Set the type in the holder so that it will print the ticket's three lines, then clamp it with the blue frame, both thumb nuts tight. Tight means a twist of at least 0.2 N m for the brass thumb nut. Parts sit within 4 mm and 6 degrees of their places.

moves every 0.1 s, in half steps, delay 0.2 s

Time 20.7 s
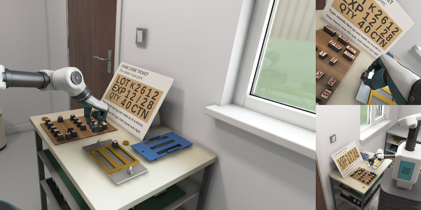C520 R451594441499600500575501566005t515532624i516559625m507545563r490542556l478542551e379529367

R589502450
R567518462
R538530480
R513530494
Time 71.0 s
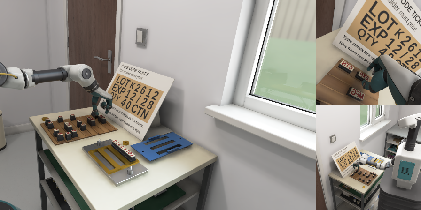C520 R443599491500600499576501566020t515522624i515572625m507543574r490540566l479539559e367547420

R500522498t500503499i500496499
R498508500t500498500i500499500
Rt501504499i501495499m499500499
Rt501510498i502490497m500500497r500500497l500500498
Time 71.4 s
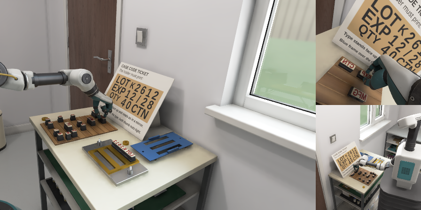C520 R444604491500600501576500566005t515532624i515561626m507543574r490540566l479539559e366547421

Rt501514496i502486495l501500497
Rm500500497r500500497
Rt501514496i502487496m500500497r500500497l501501498
Rm500500497r500500497l501500498
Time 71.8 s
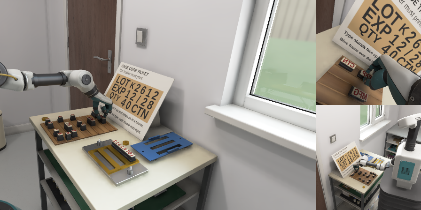C520 R444605490500600500576500566004t515532624i516560625m507543572r490540564l479539558e366547421

R498494502m500500497l500500498
R498482502m500500497r500500497l500500498
R500464498
R508446479i502486495m500500497r500501497l500501498
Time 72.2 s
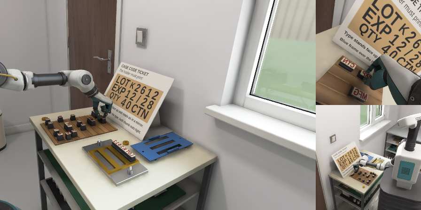C520 R444605490500600500576500565004t515533624i516560625m507544569r490540561l479540555e366547421

R518438454
R529454424t502513496m500500497l500501498
R538476403m500501498r499501499
R542492391
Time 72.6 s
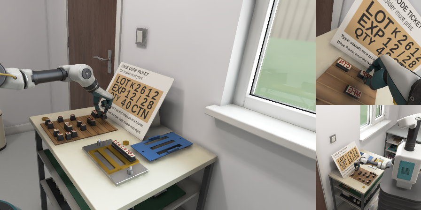C520 R445597487501600500576499565004t515533624i516560625m507544565r490541558l479541553e368547416

R544494392
R542494391m500501499r500501499l500501499
R542494391
R542494391
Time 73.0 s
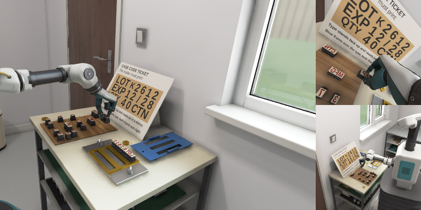C520 R453594467500600501576499565005t515533624i516560625m507545563r490542557l478541551e376543396

R545496390498498500500
R544496394
R544496392
R542494391
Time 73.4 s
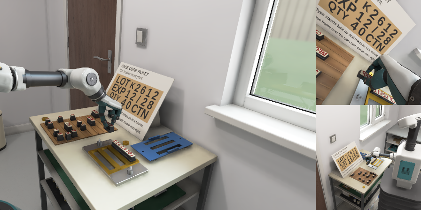C520 R462594446500600500575500566005t515533624i516560625m507546563r490542556l478542551e384532378

R542494391
R542494395500500500500
R540498405
R531512424
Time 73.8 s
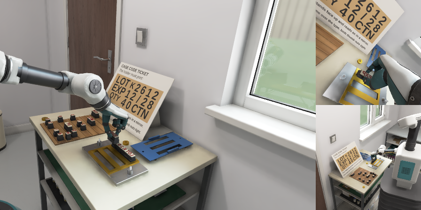C520 R470594425500600500575500566005t515533624i516560625m507546563r490542556l478542551e390517365

R521526449
R510530473
R504524490
R498512500
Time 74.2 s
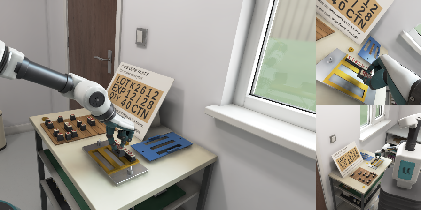C520 R477596409500600500575500566005t515533624i516560625m507546563r490542556l478542551e393512364

hold
hold
hold
hold
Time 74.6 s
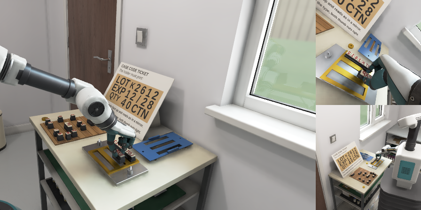C520 R478600408500600500575500566005t515533624i516560625m507546563r490542556l478542551e393515366

hold
R495494505
hold
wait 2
R498496500
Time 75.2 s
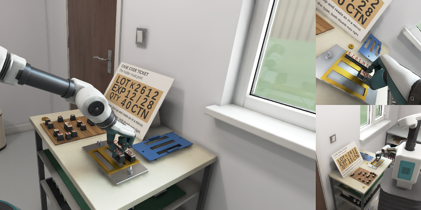C520 R478600408500600500575500566005t515533624i516560625m507546563r490542556l478542551e393515366

R500498498
R504500499
R502502500
R500506500500498500500
R498508502
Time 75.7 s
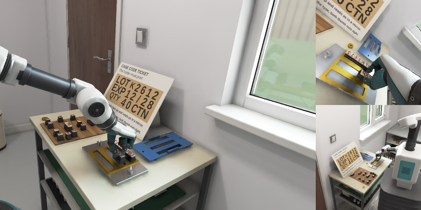C520 R479601408500600500575500566005t515533624i516560625m507546563r490542556l478542551e393516367

R498506502
R498504502
R498504500
hold
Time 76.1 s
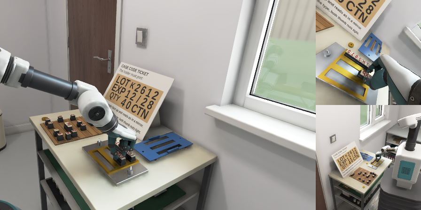C520 R479603408500600500574500567005t515533624i516560625m507546563r490542556l478542551e393517369

R498498500
hold
hold
R498494502t501511497i502489497
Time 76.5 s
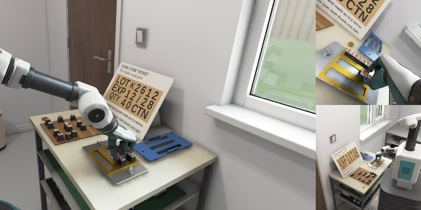C520 R479604407500600500574500567005t515533624i516560625m507546563r490542556l478542551e393518370

Rt500504499i500496499
R498492502t500499500i500501500
R496490501t500497500i500503500
R496482501t500495500i500505500
R498474502t500492500i499509500m500500503r500498503l500499501
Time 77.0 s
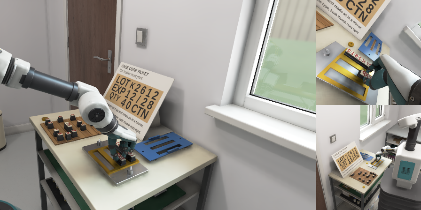C520 R479603407500600500574500567006t515532624i515561626m507546563r490542556l478542551e393518370

R498466502t500494500i499507500m500498506r500498506l501498505
R498462502t500497500i500504500m500498508r500498506l500498504
R496466501m500499504r500500503l501498506
R495474503m500500502r500500502
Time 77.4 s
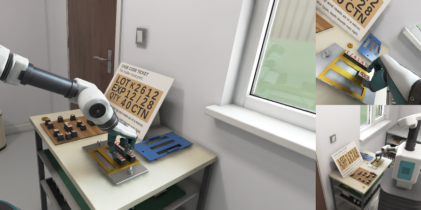C520 R479600407500600500574500567017t515525624i515569626m507545565r490541559l478541552e394515367

R495486503m499500502r500500502l501499504
hold
Rm500500502r500500502
Rm500500502r500500502
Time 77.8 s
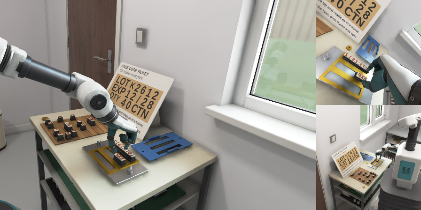C520 R479595407500600500574500567018t515524624i515570626m507544570r490540563l479539558e395510364

Rm500500502r500500502
Rm500500502 B496502503
B485507512
B471513522
B462516528
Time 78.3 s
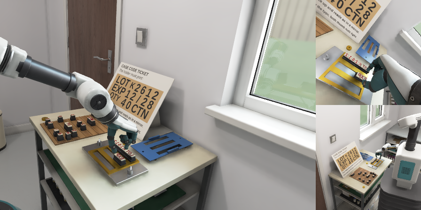C520 R479596408500600500574500567017t515524624i515570626m506543573r490540566l479539559e394510364

B462516528
B471513521
B487506510
hold
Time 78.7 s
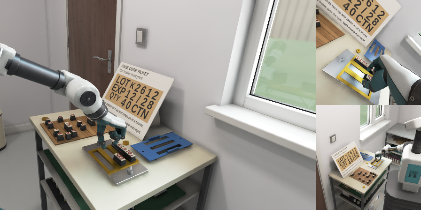C520 R467595412500600500569500572017t515524624i515570626m506543574r490540566l479539559e387509362

hold
hold
hold
hold
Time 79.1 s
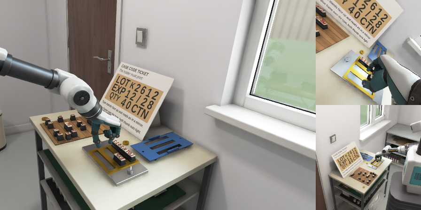C520 R465596414500600500568500573017t515524624i515570626m506543574r490540566l479539559e385512364

hold
hold
hold
hold
